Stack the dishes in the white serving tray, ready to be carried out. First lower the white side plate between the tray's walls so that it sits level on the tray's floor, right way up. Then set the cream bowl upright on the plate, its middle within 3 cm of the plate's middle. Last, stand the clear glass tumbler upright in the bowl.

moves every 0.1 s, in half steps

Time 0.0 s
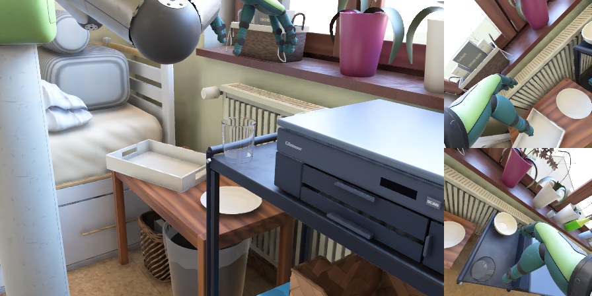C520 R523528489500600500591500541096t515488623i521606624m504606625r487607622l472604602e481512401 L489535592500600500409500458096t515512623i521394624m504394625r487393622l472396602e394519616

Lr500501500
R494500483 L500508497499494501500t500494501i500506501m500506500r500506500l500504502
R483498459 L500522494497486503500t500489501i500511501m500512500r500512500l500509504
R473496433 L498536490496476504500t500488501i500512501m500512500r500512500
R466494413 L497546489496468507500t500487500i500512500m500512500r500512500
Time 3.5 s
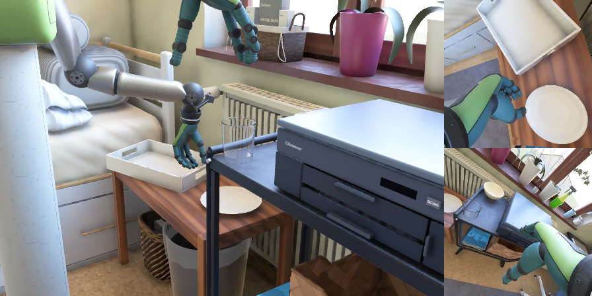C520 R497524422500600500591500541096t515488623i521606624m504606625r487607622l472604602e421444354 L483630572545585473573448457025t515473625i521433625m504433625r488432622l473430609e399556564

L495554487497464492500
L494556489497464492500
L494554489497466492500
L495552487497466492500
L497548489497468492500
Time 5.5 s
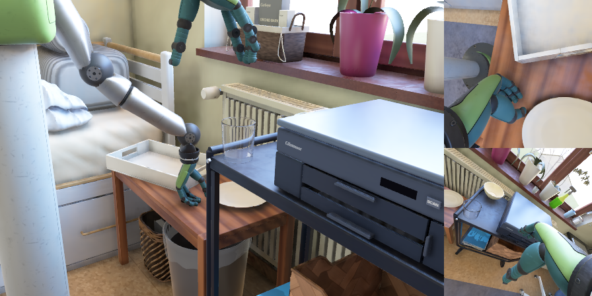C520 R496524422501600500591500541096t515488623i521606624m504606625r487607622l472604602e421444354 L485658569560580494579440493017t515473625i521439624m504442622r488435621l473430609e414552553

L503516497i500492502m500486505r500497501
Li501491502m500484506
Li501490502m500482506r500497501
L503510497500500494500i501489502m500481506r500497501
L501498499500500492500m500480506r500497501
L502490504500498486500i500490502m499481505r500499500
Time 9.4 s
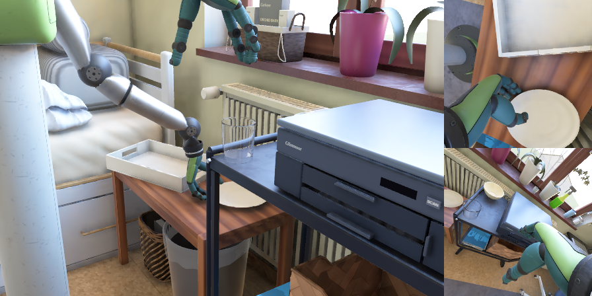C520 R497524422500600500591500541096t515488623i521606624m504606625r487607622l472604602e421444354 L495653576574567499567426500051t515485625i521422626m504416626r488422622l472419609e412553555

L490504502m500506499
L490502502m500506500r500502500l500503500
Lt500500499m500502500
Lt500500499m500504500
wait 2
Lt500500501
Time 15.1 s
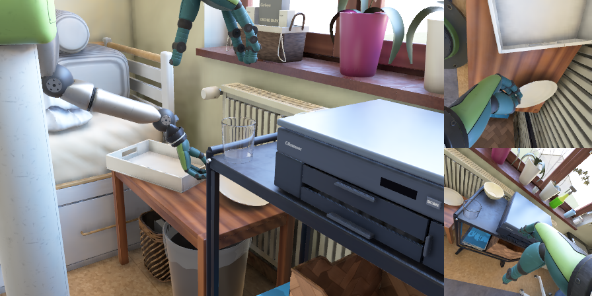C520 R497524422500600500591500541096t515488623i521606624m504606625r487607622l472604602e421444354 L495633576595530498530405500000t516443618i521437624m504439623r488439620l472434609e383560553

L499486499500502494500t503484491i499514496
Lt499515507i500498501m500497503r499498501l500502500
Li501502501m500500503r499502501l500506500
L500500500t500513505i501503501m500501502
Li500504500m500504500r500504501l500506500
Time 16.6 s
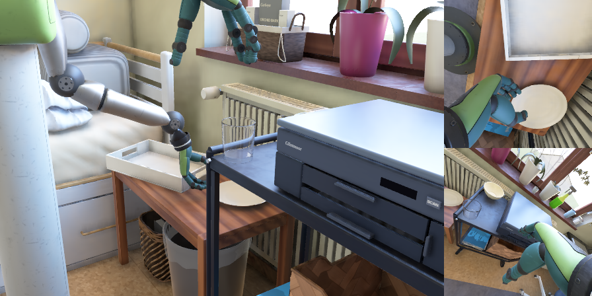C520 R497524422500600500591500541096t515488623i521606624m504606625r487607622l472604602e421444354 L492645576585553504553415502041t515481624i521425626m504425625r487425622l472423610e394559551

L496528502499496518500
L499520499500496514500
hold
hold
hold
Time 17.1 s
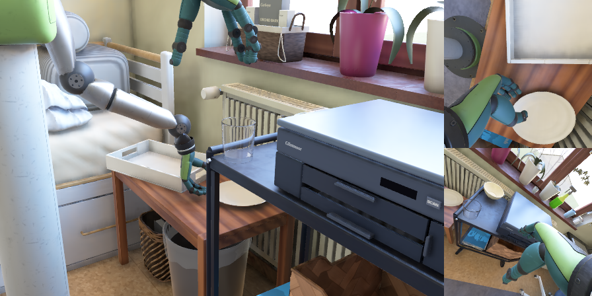C520 R497524422500600500591500541096t515488623i521606624m504606625r487607622l472604602e421444354 L491649577579561506561421504041t515481624i521425626m504425625r487425622l472423610e400558551

L507512501499500504500
L514522502497500506500
L520526502499500507500
L518526501499500507500
L518516501499500507500
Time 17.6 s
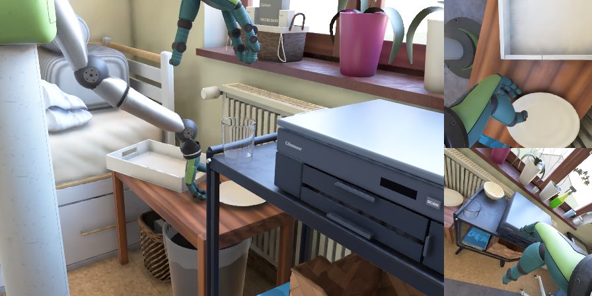C520 R497524422500600500591500541096t515488623i521606624m504606625r487607622l472604602e421444354 L495654577576565505565424504040t515481624i521425626m504426625r487425622l472423610e411553554

L514508500
L514506500
L514504500m500495501
L514504500m500494502
L514504500t500497500i500503500m500496502r500503500l500501500
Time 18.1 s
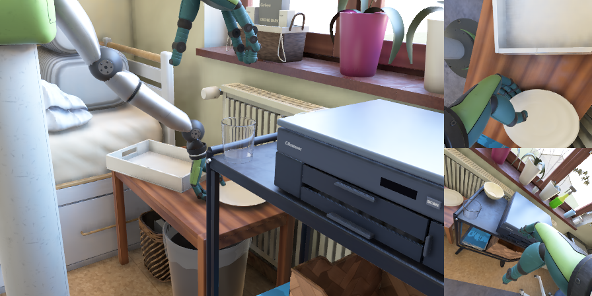C520 R497524422501600500591500541096t515488623i521606624m504606625r487607622l472604602e421444354 L498655577574567505567426505039t515481624i521425626m504429624r487425622l472423610e420548556

Lt500495500i500505500m500497501r500505500l500503500
Lt500495500i500505500m500498501r500505500
Lt500495500i500506500r500505500l500503500
Lt500496500i500506500r500505500l500504500
Lt500496500i500501500r500505500l500504500
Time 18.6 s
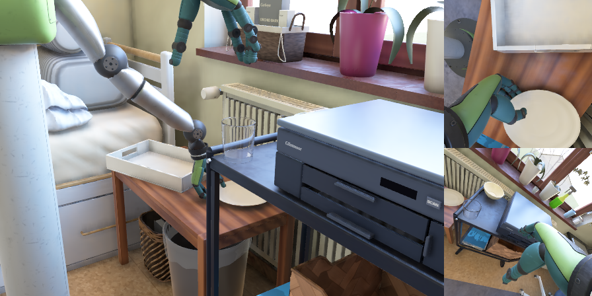C520 R497524422500600500591500541096t515488623i521606624m504606625r487607622l472604602e421444354 L499655577574567504567426505028t515475624i521432626m504431624r487432622l472427610e423547556

Lt500496500r500505500l500504500
Lt500496500r500501500l500505500
Lt500496500l500506500
Lt500496500l501506500
Lt500496500r500500499l501506499
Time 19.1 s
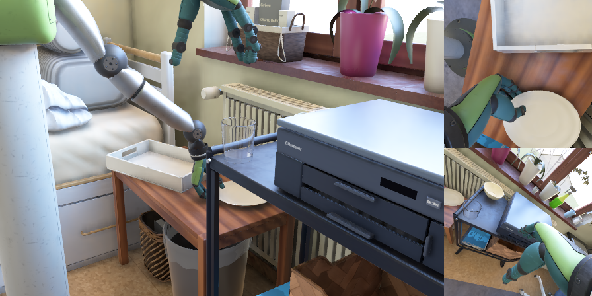C520 R497524422500600500591500541096t515488623i521606624m504606625r487607622l472604602e421444354 L499655577574567505567426505023t515469624i521431626m504431624r487433622l472435610e423547556

Lt500496500l500506500
Lt500496500l500506500
Lt500496500l500505500
Lt499496500l500506500
Lt499496500r501500500
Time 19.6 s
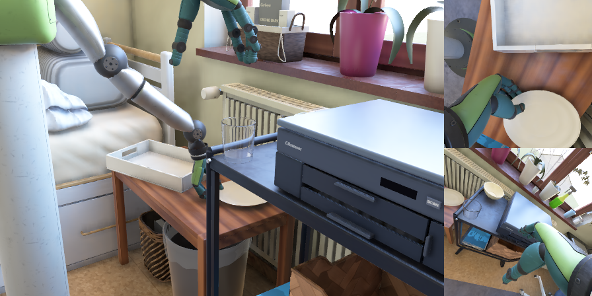C520 R497524422500600500591500541096t515488623i521606624m504606625r487607622l472604602e421444354 L499655577574567505567426505017t515463625i521431626m504431624r487433621l472444609e423547556

Lt500496500
Lt500495500
Lt500498499i500503499m500499501l500492500
Lt501488495i500509498m500502500r500501500l500487500
Lt503478489i499515496m500505499r500503499
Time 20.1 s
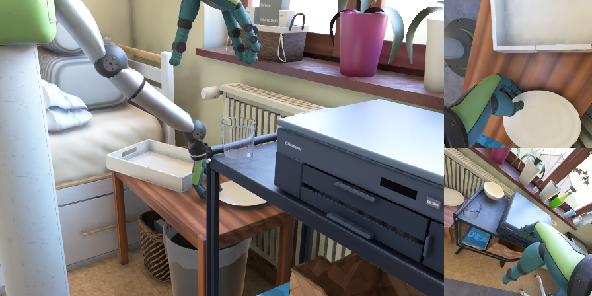C520 R497524422500600500591500541096t515488623i521606624m504606625r487607622l472604602e421444354 L499656577574567505567426505008t515456623i521433625m504433624r488432621l472440610e423547556

Lt504472484i499518494m500506498r500504499
L503500500t503480488r500504499
Li499516494m500505498l501501500
Li499517494r500502500
hold
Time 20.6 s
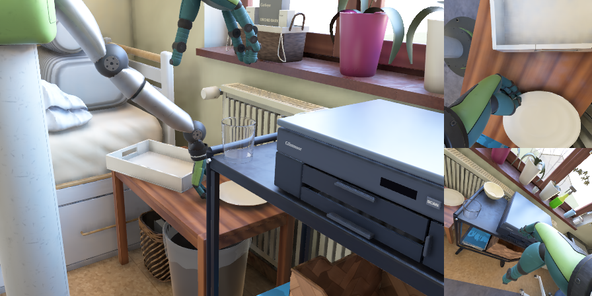C520 R497524422500600500591500541096t515488623i521606624m504606625r487607622l472604602e421444354 L499656577575567505566425505000t516447619i520437624m504436624r488437621l473435610e423546556

Lm500504499r500502500
Lt503482490r500503499
hold
L499500499
L490500499500504500500
L480500495500508500500
L473500494500508500500
L474498492500508500500t503481489i500518493m500505498l500501500
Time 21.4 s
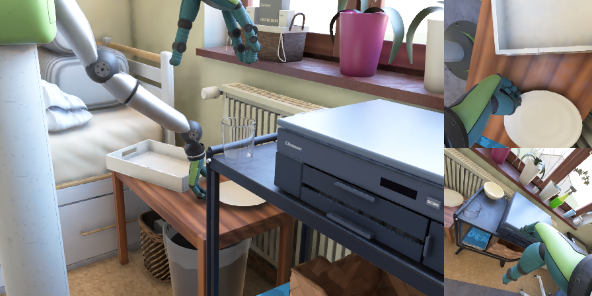C520 R497524422500600500591500541096t515488623i521606624m504606625r487607622l472604602e421444354 L496656576575567502567425502000t516447620i520437625m504436624r488437621l473435610e416551555

L474498492499508501500
L474500492499508501500
L474500492500508500500
L474500492500510500500
L476498494500510500500
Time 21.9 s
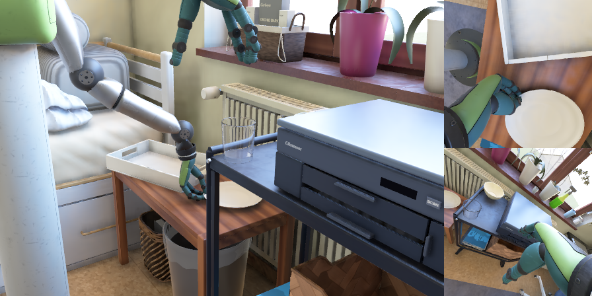C520 R497524422500600500591500541096t515488623i521606624m504606625r487607622l472604602e421444354 L489656574574568496567426497000t516447620i521437625m504436624r488438620l473436610e405556553

L477498495500508500500
L484500496
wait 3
Lt501490495i499509497m500502499r500501500
Lt500499500i500501500m500501500r500501500
Lt500501500i500499500m500499500r500499500l500499500
Lt500501500i500499500m500498500r500498500l500498500
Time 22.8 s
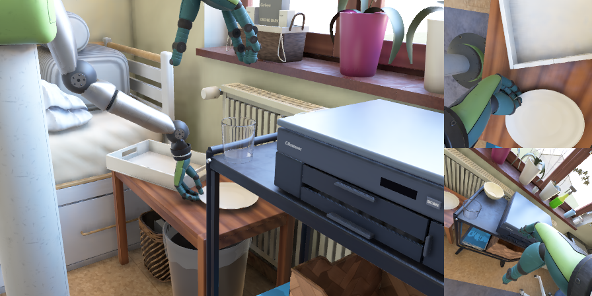C520 R497524422500600500591500541096t515488623i521606624m504606625r487607622l472604602e421444354 L486655573573568493567426495000t516449621i521435625m504435624r488437621l473436610e401557552

Lt500502500i500498500m500498500r500497500l500497500
Lt500503500i500498500m500497500r500497500l500496500
Lt500514502i500494500m500494500r500495500l500496500
Lt499519503i500494500m500493501r500496501
Lt499518503i500495500m501493501r500498501
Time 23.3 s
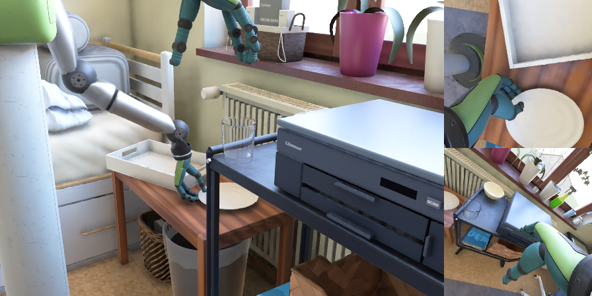C520 R497524422500600500591500541096t515488623i521606624m504606625r487607622l472604602e421444354 L486655573574567493567426495020t515464623i521428625m503430624r488431621l473431610e401557552

Lt500512502i500499500m501494501r500501501
L499502501501500501500t500506501i500503500m501494501r500502500
L499504501502500504500i500505500m500494501
L496504502500500508500t500502500i500505500m500494502
L492504503500500511500i500504500m500493502
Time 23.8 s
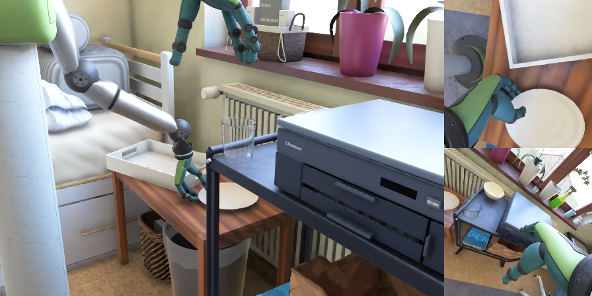C520 R497524422500600500591500541096t515488623i521606624m504606625r487607622l472604602e421444354 L486655573570571493570429494028t515473624i521431625m504427625r488433622l473431610e403557552

L490504505502502513500
L489504506502502513500
L487506507502500513500m500494501
L487506507502500513500
L490510505502500510500
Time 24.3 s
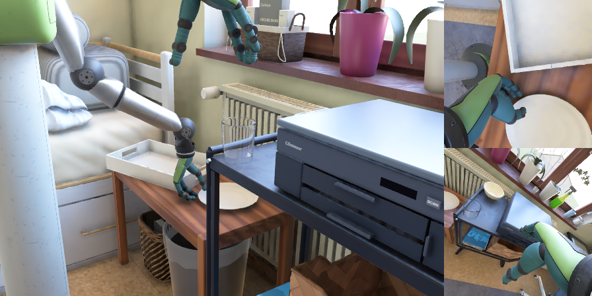C520 R497524422500600500591500541096t515488623i521606624m504606625r487607622l472604602e421444354 L483656575562578494578438493029t515473624i521433625m504426626r488433622l473431610e406555554

L494514503
L494516500
hold
hold
Lm501490502
Lm501489502
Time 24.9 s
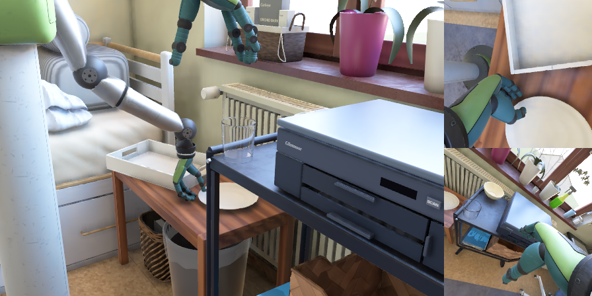C520 R497524422500600500591500541096t515488623i521606624m504606625r487607622l472604602e421444354 L482657575560580494579439493026t515473624i521433625m504430624r488433622l473431610e409554554

L500508500t500498500i500502500m500501501r500502500l500502500
L499500501m500502501
L500498500
Lm500504500
L504502498t500495499i500503500m500501500
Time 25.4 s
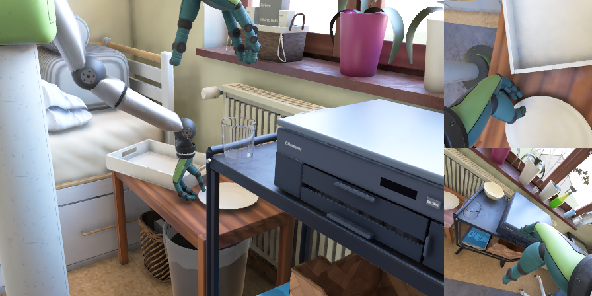C520 R497524422500600500591500541096t515488623i521606624m504606625r487607622l472604602e421444354 L483656575561579494579439493022t515471624i521435625m504433625r488435622l473433610e408555554

L506508500t500500501i500500501m500502500
L508508500t500497500i500502500
L510506498t500502501i500499500m500501501
L513504498m500499501
L516504498t500502500
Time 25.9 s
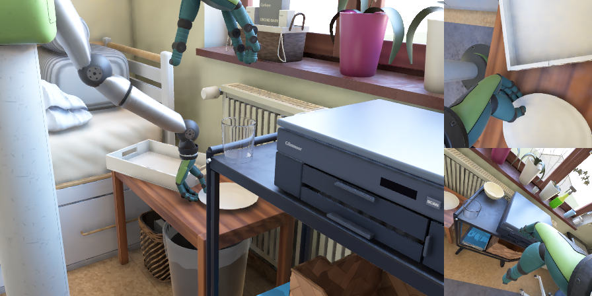C520 R497524422500600500591500541096t515488623i521606624m504606625r487607622l472604602e421444354 L485657575561579494579439493019t515470625i521436626m504438625r488435622l473433610e412553555

L514504497i500499500m500497501
L510502495
L508502497m500496502
Lm500496502
hold
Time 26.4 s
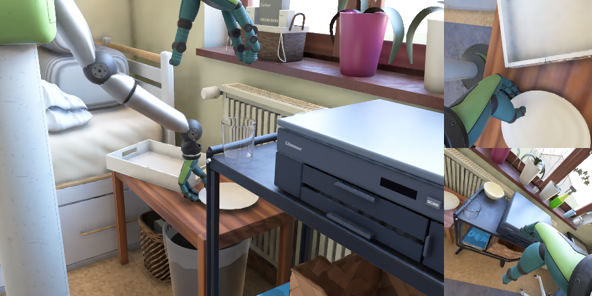C520 R497524422500600500591500541096t515488623i521606624m504606625r487607622l472604602e421444354 L487657575561579494579439493020t515471624i521435626m504436625r488435622l473433610e416551555

Lm500496501
hold
Lt500495500i500505500m500499500r500505500l500506500
hold
Lt500495500i500506500r500505500l500506500
Lt500496500i500500499r500505500l500506500
Lt500496500m500499501r500505500l500506500
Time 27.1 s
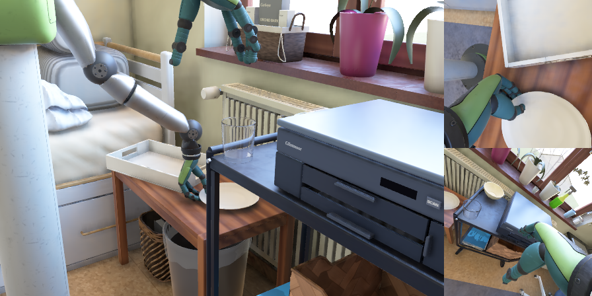C520 R497524422500600500591500541096t515488623i521606624m504606625r487607622l472604602e421444354 L487657575561579494579439493012t515465624i521439625m504437625r487440622l472441610e416551555

Lt500496500i500499500r500500499l500506500
Lt500496500i500499500r500499499l500505499
Lt500496500i500499500
Lt500495500
Lt500497499i500502500m499500500l500494500
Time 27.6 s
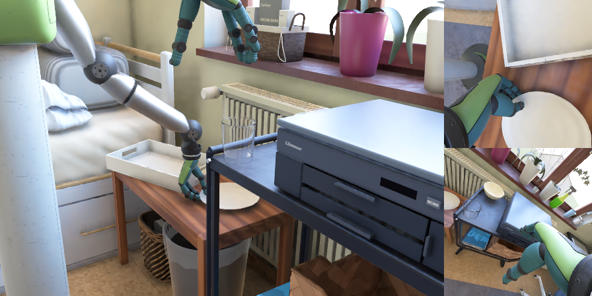C520 R497524422500600500591500541096t515488623i521606624m504606625r487607622l472604602e421444354 L487657575561579494579439493006t515459625i521437625m504438625r487439621l472447609e416551555

Lt501488495i499508498m500503499r500502500
Lt503478489i499513496m500506498r500503499
Lt504472484i499516493m500508497r501504499
Lt504475486r501504498
Li499516493m501508496
hold
Lm501508497
Lr500503499
hold
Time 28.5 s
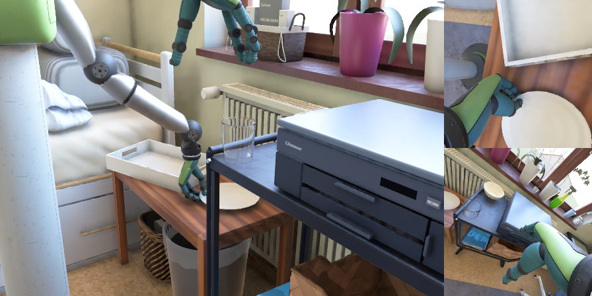C520 R497524422500600500591500541096t515488623i521606624m504606625r487607622l472604602e421444354 L487658574561579494579438493000t515452622i520441624m504440624r488441621l472441609e416551555

L499500501498500496500
L497494500498500487500
L496490502498500479500
L494486500498500470500e422530498
L493482502496500466500
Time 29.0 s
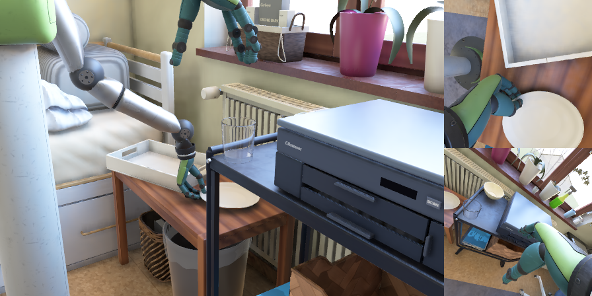C520 R497524422500600500591500541096t515488623i521606624m504606625r487607622l472604602e421444354 L487655574572569493569427494000t515453622i519441624m504440624r488442621l472441609e404556554

L493480502495500465500
L494480503496500463500
L494476503496498463500
L496460502496498466500
L496434502498500470500
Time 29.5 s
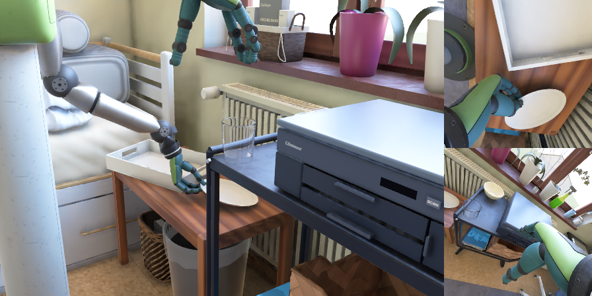C520 R497524422500600500591500541096t515488623i521606624m504606625r487607622l472604602e421444354 L486648574590542492542409497000t516455623i519441624m504441624r488444620l472441609e386560552

L497424500498500473500
L500434500498500479500t503472484i501515495m500507497r500501500l500501500
L500458500500500486500
L500482500
Le495498511
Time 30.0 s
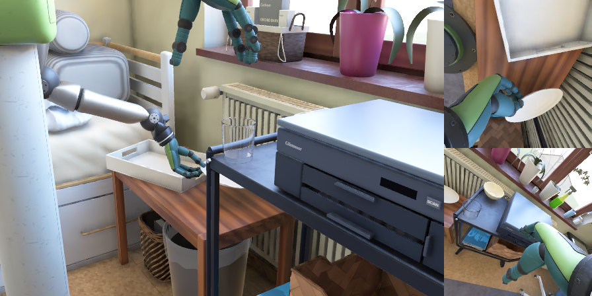C520 R497524422500600500591500541096t515488623i521606624m504606625r487607622l472604602e421444354 L486633574595529491529404498000t516456623i521442624m504440624r488445620l472442609e375561550

hold
hold
hold
L484490520500504497500
L466480542500506497500t502472484i499513495r500501500
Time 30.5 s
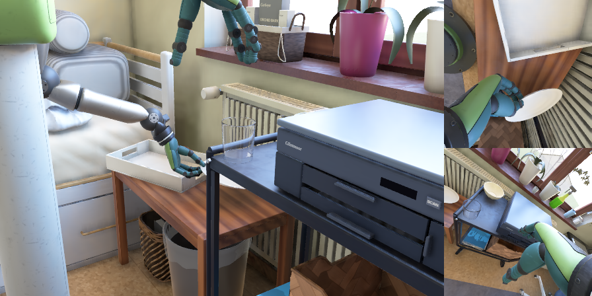C520 R497524422500600500591500541096t515488623i521606624m504606625r487607622l472604602e421444354 L485633576595529490528404497000t516456623i521442624m504440624r488445620l472442609e373561553

L449474562500506497500
L440470575500508497500
L434472581500508497500
L432476584498510496500
L432480584498510496500
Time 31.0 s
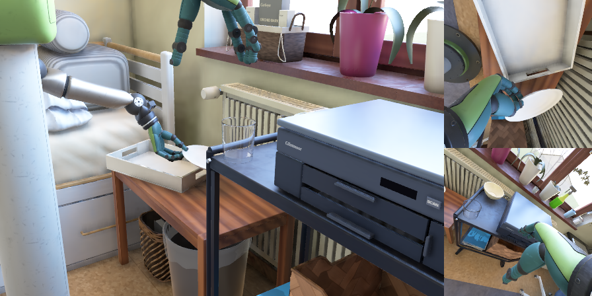C520 R497524422500600500591500541096t515488623i521606624m504606625r487607622l472604602e421444354 L468626596595528483528404496000t516456623i521442624m504440624r488445620l472442609e359555569

L434486584500508497500
L433492585500508497500
L433498583500510497500
L430504585500510497500
L433508585500508497500
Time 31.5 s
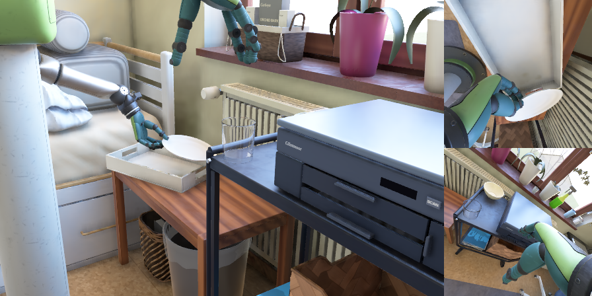C520 R497524422500600500591500541096t515488623i521606624m504606625r487607622l472604602e421444354 L449625618593527475526404493000t516456623i521442624m504440624r488445620l472442609e351548582

L436512582500508497500
L440516578500508497500
L449516562500506497500
L462512546501504499500
L481506523
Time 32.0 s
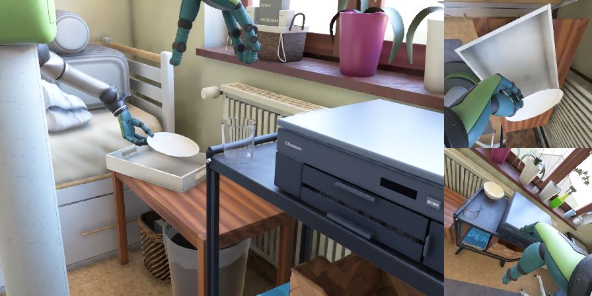C520 R497524422500600500591500541096t515488623i521606624m504606625r487607622l472604602e421444354 L434628636591526469525404492000t516456623i521442624m504440624r488445620l472442609e355545589

hold
hold
L499500499499500499500
hold
hold
